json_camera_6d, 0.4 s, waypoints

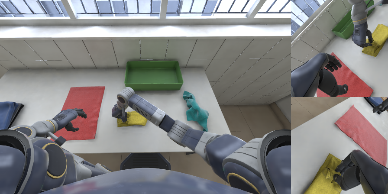R -143 133 704, 28 49 83, -96 22 19, 0, tips 16 32 123, 20 46 124, 4 44 124, -12 47 122, -27 49 109. L -341 133 562, 2 46 89, -30 85 -43, 52, tips 15 -13 124, 21 -80 125, 4 -80 125, -12 -81 122, -28 -83 109. Base. Head 0 58. Camera 1486, 0 -53 -85
{"right": {"position": [-0.143, 0.133, 0.704], "rotation": [0.086, 0.844, -0.529, -0.957, 0.217, 0.191], "gripper": 0.000, "thumb": [0.016, 0.032, 0.123], "index": [0.020, 0.046, 0.124], "middle": [0.004, 0.044, 0.124], "ring": [-0.012, 0.047, 0.122], "little": [-0.027, 0.049, 0.109]}, "left": {"position": [-0.341, 0.133, 0.562], "rotation": [0.954, 0.256, -0.154, -0.298, 0.852, -0.431], "gripper": 0.052, "thumb": [0.015, -0.013, 0.124], "index": [0.021, -0.080, 0.125], "middle": [0.004, -0.080, 0.125], "ring": [-0.012, -0.081, 0.122], "little": [-0.028, -0.083, 0.109]}, "base": [0.000, 0.000, 0.000], "head": [0.000, 1.011]}

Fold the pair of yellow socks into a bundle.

{"right": {"position": [-0.143, 0.132, 0.702], "rotation": [0.086, 0.844, -0.530, -0.957, 0.217, 0.191], "gripper": 0.052, "thumb": [0.015, 0.010, 0.124], "index": [0.020, 0.081, 0.126], "middle": [0.004, 0.085, 0.127], "ring": [-0.014, 0.082, 0.123], "little": [-0.028, 0.084, 0.110]}, "left": {"position": [-0.341, 0.133, 0.562], "rotation": [0.954, 0.256, -0.155, -0.298, 0.852, -0.431], "gripper": 0.052, "thumb": [0.015, -0.014, 0.124], "index": [0.021, -0.080, 0.125], "middle": [0.004, -0.081, 0.125], "ring": [-0.013, -0.081, 0.122], "little": [-0.028, -0.082, 0.110]}, "base": [0.000, 0.000, 0.000], "head": [0.001, 1.011]}
